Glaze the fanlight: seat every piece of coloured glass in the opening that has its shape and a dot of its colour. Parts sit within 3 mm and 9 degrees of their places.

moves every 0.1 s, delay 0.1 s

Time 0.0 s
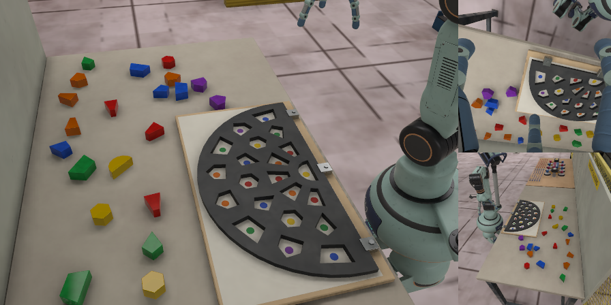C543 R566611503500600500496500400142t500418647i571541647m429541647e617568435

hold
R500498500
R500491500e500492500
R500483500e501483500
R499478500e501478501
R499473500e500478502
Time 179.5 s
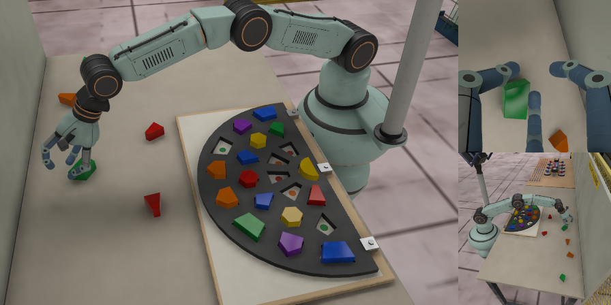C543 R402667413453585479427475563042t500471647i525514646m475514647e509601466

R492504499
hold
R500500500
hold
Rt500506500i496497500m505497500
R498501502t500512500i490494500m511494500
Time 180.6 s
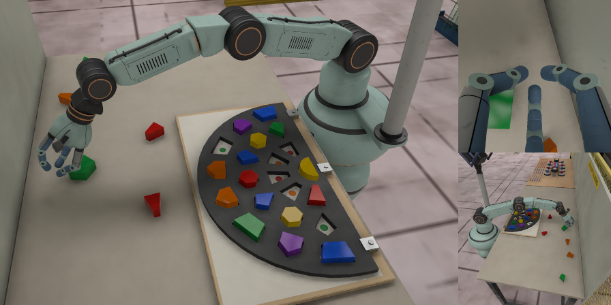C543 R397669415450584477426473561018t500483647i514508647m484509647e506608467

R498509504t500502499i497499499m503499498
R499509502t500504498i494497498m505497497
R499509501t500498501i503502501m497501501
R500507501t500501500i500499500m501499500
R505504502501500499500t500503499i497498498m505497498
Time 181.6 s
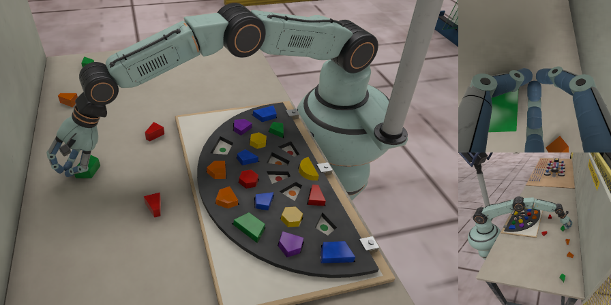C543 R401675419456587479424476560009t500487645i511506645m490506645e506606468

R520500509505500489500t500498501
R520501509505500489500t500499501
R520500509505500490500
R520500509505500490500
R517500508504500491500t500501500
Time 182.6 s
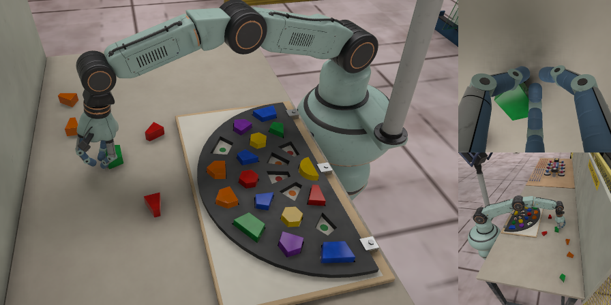C543 R419676428485599493419492558014t500484647i512508646m488508646e507604469

R514480507
R527478514501500498500
R533485517504500492500
R531495516507500486500
R518501509505500489500
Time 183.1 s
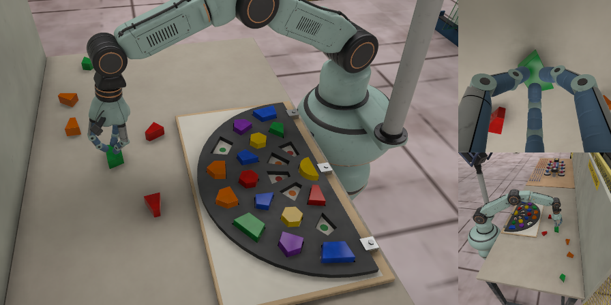C543 R429667433489599495419494558014t500485647i513508646m487508646e513589472

R506501503502500495500
R501500501
hold
Rt500495499i505503500m495503500
R499501500t500483499i516509500m484509500
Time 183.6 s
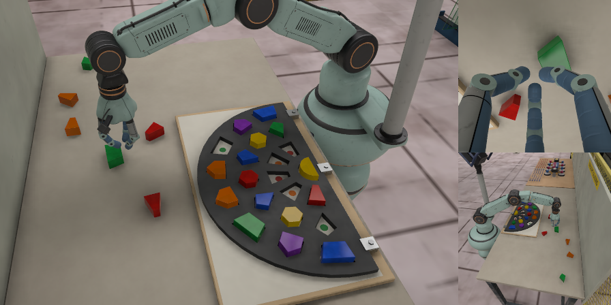C543 R434667436499600500418500558014t500485647i513508646m487508646e512590472

R498501500t500473500i525514500m475514500
R497501500500501500500t500476500
R496502500500502500500t500486500
R494503500500502500500i506503500
R493503500500502500500
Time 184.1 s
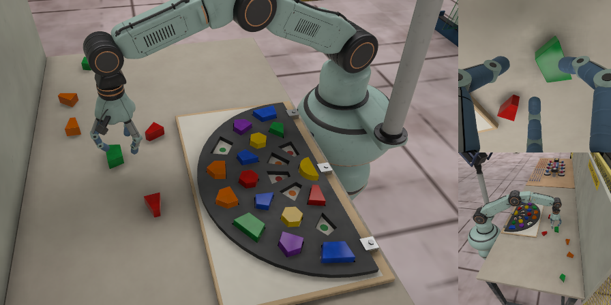C543 R433667436500600500419500559069t500457647i536521647m464521647e511592472

R493503500500502500500
R494503501500502500500
R494503501500502500500
R494503500500502500500
R493504500500502500500
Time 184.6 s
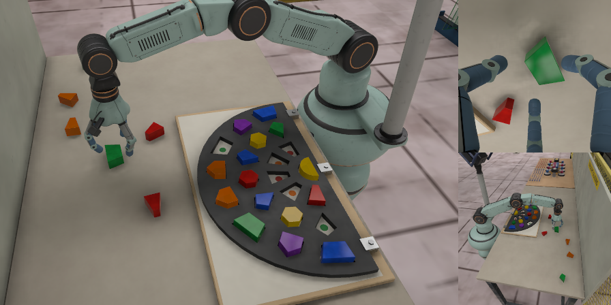C543 R429669436500600500421500562073t500455647i538522647m462522646e508598471

R493503500
R494503500500501500500
R495502500500502500500
R497502501
R498501501
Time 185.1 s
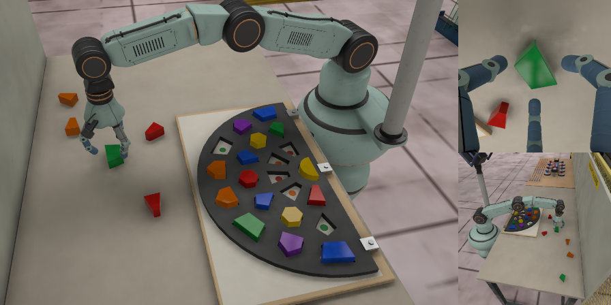C543 R426671436500600500424500564073t500455647i538522647m462522646e505605471

R499501500
hold
hold
hold
R500505500500501501500t500505500i495498500m504498500
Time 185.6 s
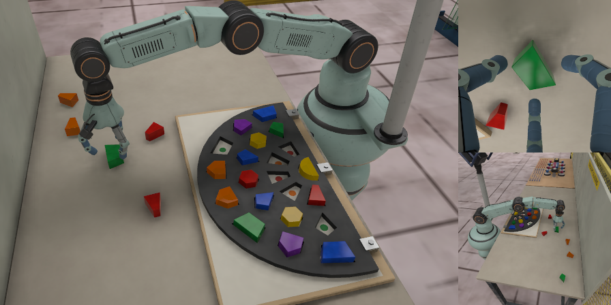C543 R425671436500600500424500565073t500455647i538522647m462522646e505606470

R501510499
R501509499t500505500i495497500m504498500
R500507500t500505500i496497500m504498500
R499505500t500505500i495497500m504497500
Rt500505500i495497500m504497500
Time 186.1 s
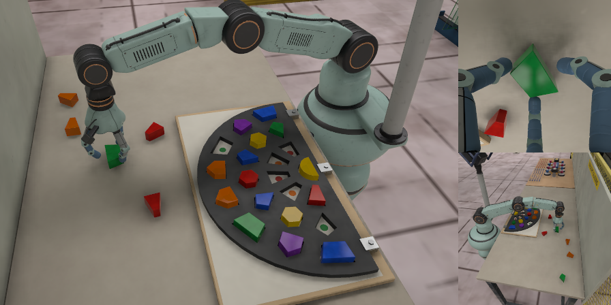C543 R426675436499600500424499565060t500462647i533519647m466520647e505605470

Rt500505500i495497500m504497500
R500500500t500500499i495497500m500501500
Rt500499500i495497500m499500500
Ri495497500m499500500
Ri495497500
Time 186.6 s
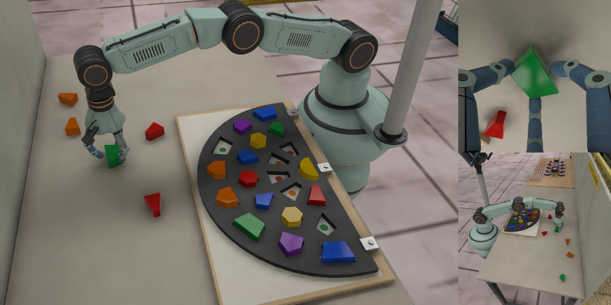C543 R425675436499600500424499565053t500464647i525515647m468519647e505606470

Ri495497500
Ri495497500
Ri495497500
Rt500503499i497498498m503498499
Rt500507498i494496496m508495498
Rt500510498i490494495m512493497
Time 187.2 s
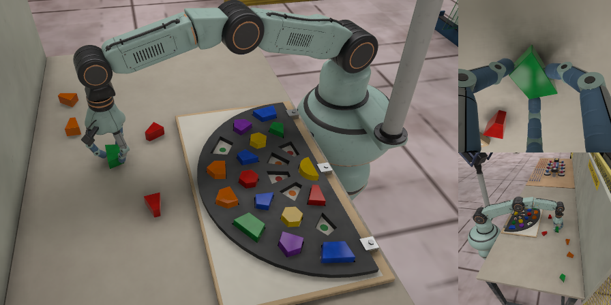C543 R425675436499600500424499565048t500464647i520511647m467519647e505606470

R500499500t500510498i489494495m512493497
R500497500
R500494500
R500489500
R500485500
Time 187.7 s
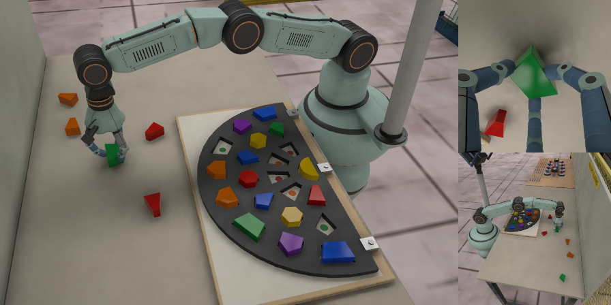C543 R425674436499600500424499565046t500465647i519511646m469518646e505606470

R500483500
R500483500
R500489500
hold
hold
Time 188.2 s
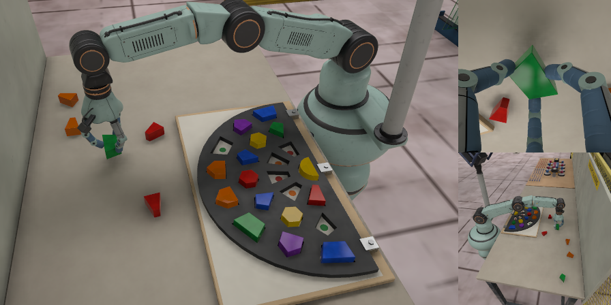C543 R425666436499600500424499565046t500465647i519511646m469518646e506605470

R507497501500502500500
R515493502499504500500
R526490502499507500500
R536490503500510500500
R546491504500513500500
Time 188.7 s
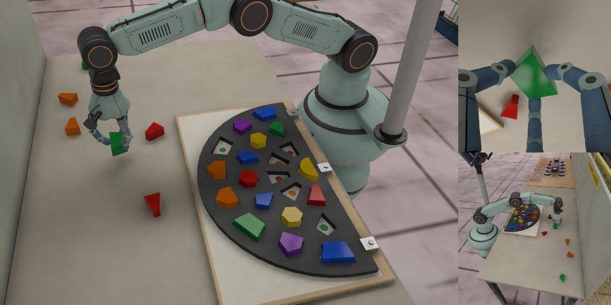C543 R432664437499600499429500570046t500466647i519511646m469518646e511592472

R553492505500515499500
R556494506500515498500
R556496506500515498500t500509497i491494496
R555498506500515498500
R556499505500515498500
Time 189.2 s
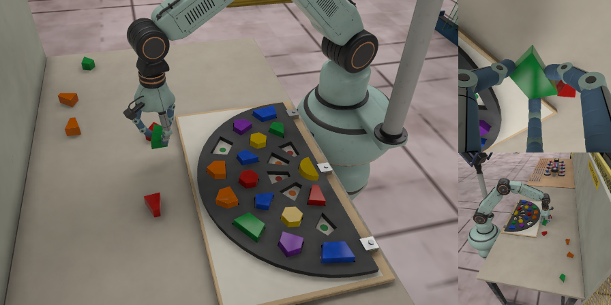C543 R460661439499600499450501587046t500466647i519511646m469518646e531566478

R556501505500515498500
R554502505500515499500
R547503505500513499500
R538504504500510498500
R526506503500507498500
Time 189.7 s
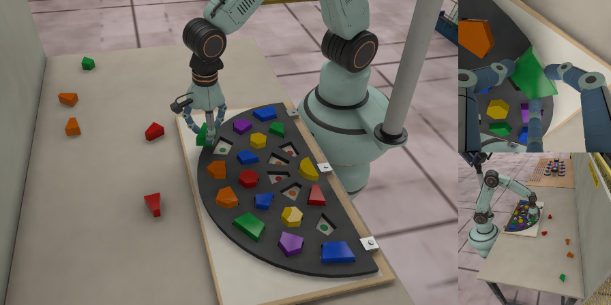C543 R489662442499600498475502597046t500466646i519511646m469518646e549552484

R514506501500504499500
R506508500
R502508500
R500505500
hold
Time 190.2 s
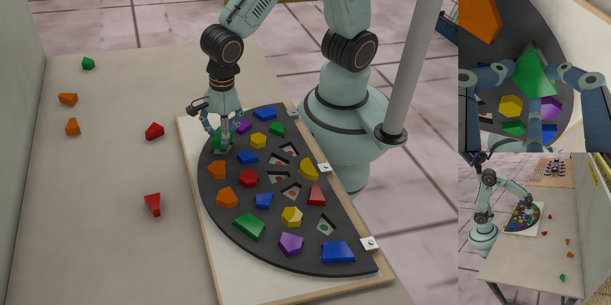C543 R497666443501600498482502598046t500466646i519511646m469518646e552551485

R500500500
hold
Ri491495496m512494496
R500502500502501500500
R501505500503501500500
R501506500
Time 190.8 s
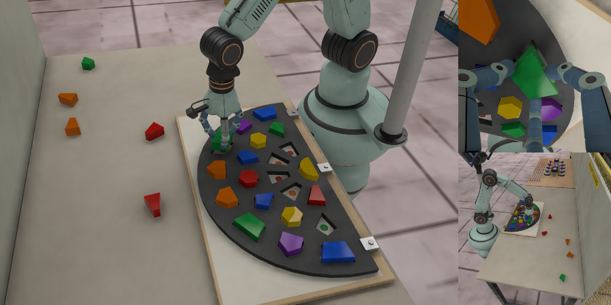C543 R497667443501600500483500599045t500466646i519511646m470519646e551551484

R500505500
R500504501
R500505500
R500508500
R501509500i490496497m510492497
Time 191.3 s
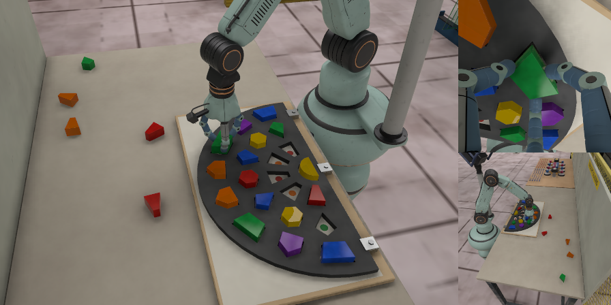C543 R497670443501600501483500599045t500466646i520511646m470519646e550552483

R500506500
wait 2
Rt500506498i493496497m509494497
Rt500502499i498499499m503498499
Rt500499500i501501500m499501500
Rt500497500i503502500m497502500
Rt500495500i504503500m496502500
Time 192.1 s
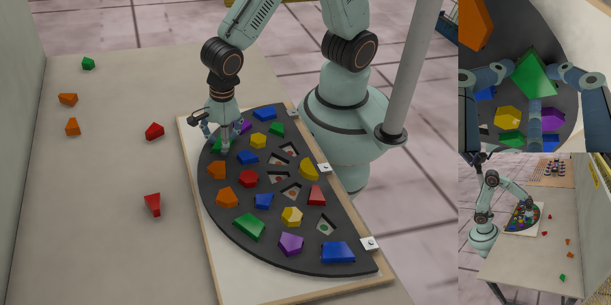C543 R497672443501600501483500599048t500464646i520512646m468519646e548553482

Rt500490500i518510500m491504500
Rt500494500i515508500m495502500
Rt500498500m499500500
R500499500
R500493500
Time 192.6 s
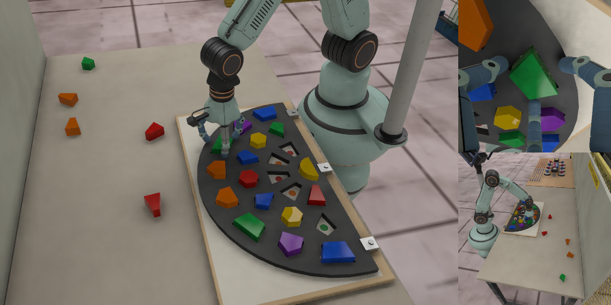C543 R497672443501600501483500599070t500457646i536521647m462522646e548553482

R499487500
R494486503500499501500
R486489506500498500500
R474490510500496500500
R463491515500494500500
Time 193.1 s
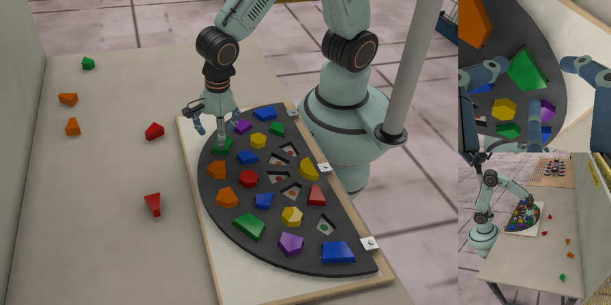C543 R493666445501600500481500598069t500457646i537521647m463521647e550552484

R453493519500493500500
R446496522500492500500
R445501523500491501500
R445506522500491501500
R452510519500492501500
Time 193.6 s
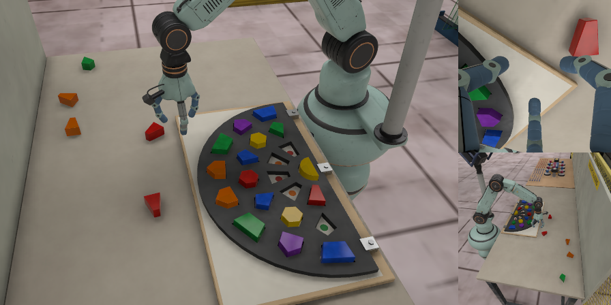C543 R466664456501600500467500594069t500457646i537521647m463521647e537559485

R461513516500494501500
R475514511500496501500
R486514506
R494508502500499501500
hold
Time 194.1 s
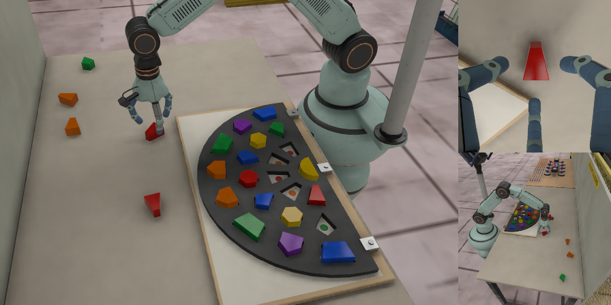C543 R450671462501600500459500591069t500457646i537521647m463521647e523569486

R500500500
hold
R500501500t500504500i496498500m504498500
R500505500
R500510499t500504500i496498500m504498500
R500511499t500504500i496497500m504497500
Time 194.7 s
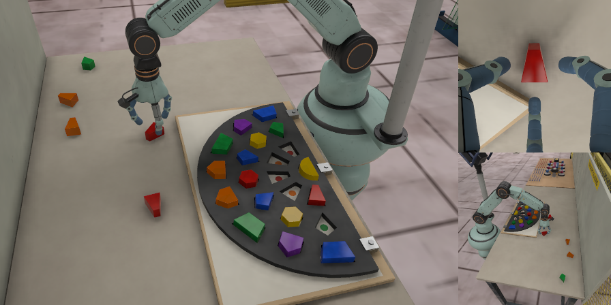C543 R450672462500600500458500591064t500460646i534520647m465520647e523570486

R500508500t500504500i496497500m504497500
R500504500t500504500i496497500m504497500
R500502500t500504500i496498500m504498500
Rt500504500i496498500m504498500
Rt500504500i496498500m504498500
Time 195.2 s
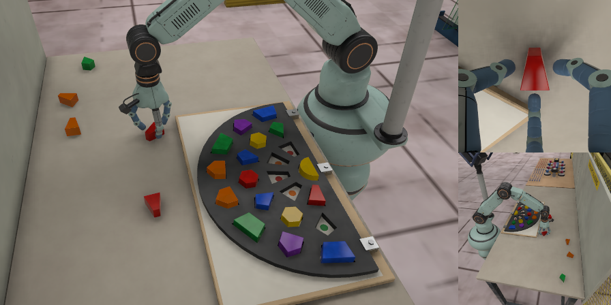C543 R450676462500600500458500591051t500466646i529516647m471517647e521571485

Rt500504500i496498500m504498500
Rt500504500i496498500m504498500
Rt500504500i496498500m504498500
Rt500504500i496498500m504498500
Rt500504500i496498500m504498500
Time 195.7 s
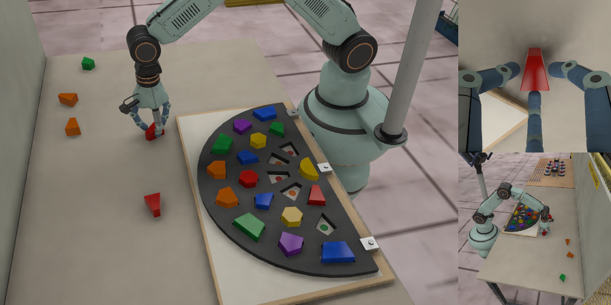C543 R450676462500600500458500591039t500472646i523513647m476514647e521571485

Rt500504500i496498500m504498500
Rt500504500i496497500m504497500
Rt500504500i496497500m504497500
Rt500501500i498499499m502499499
Rt500504498i494497497m506497497
R500498500t500507497i490494495m510495495
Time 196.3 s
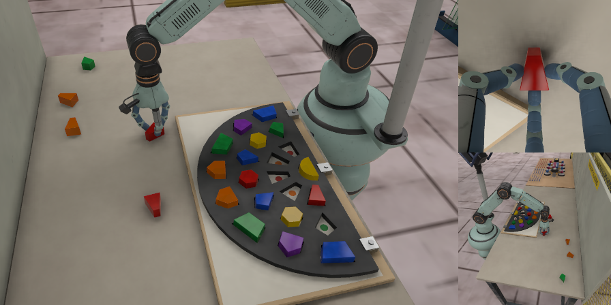C543 R450676462500600500458500591029t500477647i519511647m480511647e521571485

R500494500t500508496i489494494m511494494
R500489500i489494495m511494495
R500485500
R500483500m510495496
R500484500m509495496
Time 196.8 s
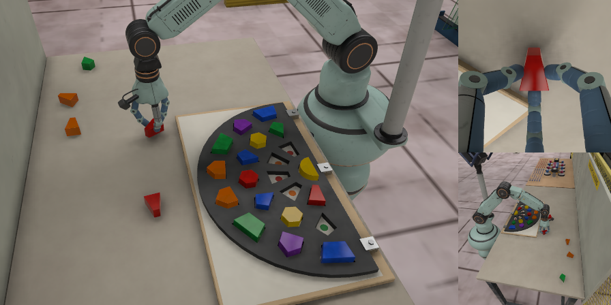C543 R450671462500600500459500591027t500477646i518511646m482510646e523570486

R500490500i491491495m506497497
hold
Rt500508497i492490495m505498498
Ri491495496m508497497
R500501501498500500500
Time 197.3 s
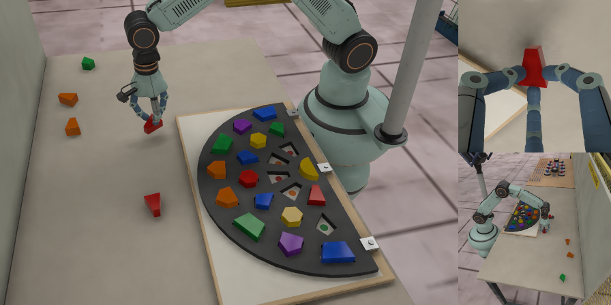C543 R450667462500600500459500591022t500480645i517509645m484508645e524568486

R501504505492500497500
R502508509485500495500
R501510510483500495500
R500509509485500495500
R500508505491500497500
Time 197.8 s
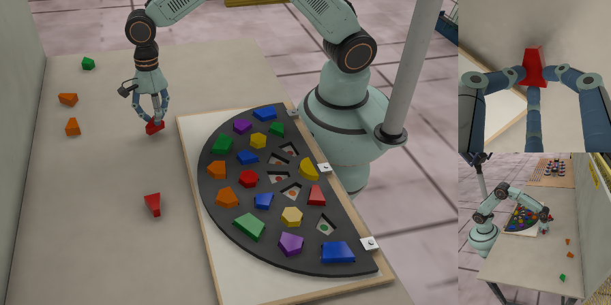C543 R450670464506598482459519589021t500480645i516510645m485507645e522569491

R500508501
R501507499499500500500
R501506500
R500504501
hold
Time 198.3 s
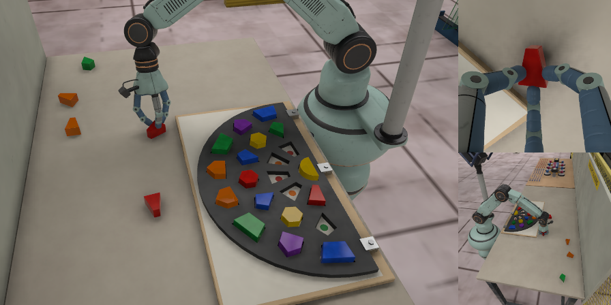C543 R451674465508596474459527587021t500480645i516510645m485507645e519571494

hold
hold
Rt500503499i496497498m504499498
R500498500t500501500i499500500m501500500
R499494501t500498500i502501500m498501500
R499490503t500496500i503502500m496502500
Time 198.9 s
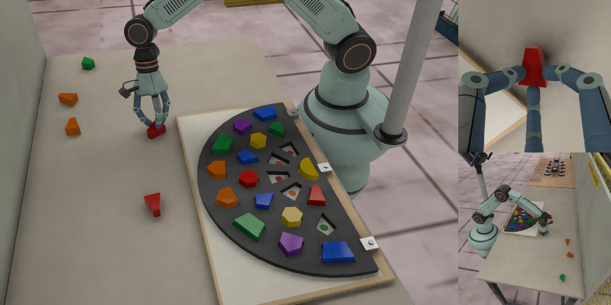C543 R450674465508596474460527587022t500480645i517510646m484507645e519572494

R499489504t500492500i509505500m490506500
R499490502502500500500t500492501m491506501
R501496497509499503500m493506501
R502502492515499505500t500497501i503502501
R503503490517499505500t500498501m498502501
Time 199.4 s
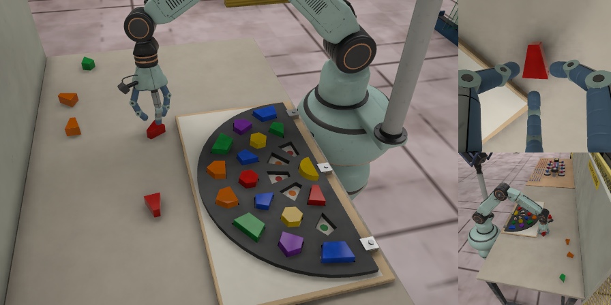C543 R450670466506598483458518589042t500471646i526515646m475514646e521569493

R502503492515498505500
R501502496509499503500
R500501499
hold
hold
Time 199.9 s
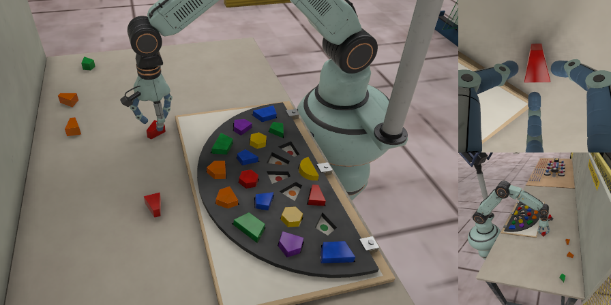C543 R451671464500600500457500590046t500469647i527516647m473515647e524569486

R499505501500498501500t500505500i496497500m504498500
R498510501500497501500
R499511501t500505500i495497500m504498500
R499508501t500505500i495497500m504498500
R500504500t500505500i495497500m504498500
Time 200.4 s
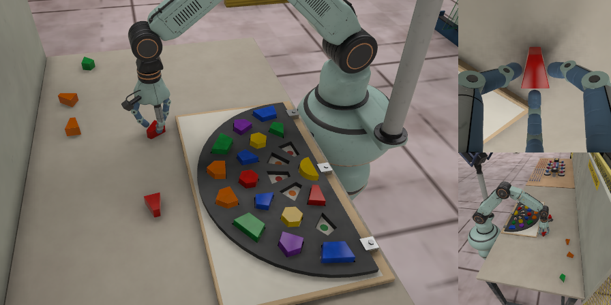C543 R450675464499600500454500589036t500474647i522513647m477513647e523570486

R500502500t500505500i495497500m504498500
Rt500503500i499500500m504497500
Rt500502499i497498499m502499499
Rt500505497i493496496m506497497
Rt500509496i488493494m510494495
R500498500t500507497i491495496m507496497
R500494500t500506498i492495497
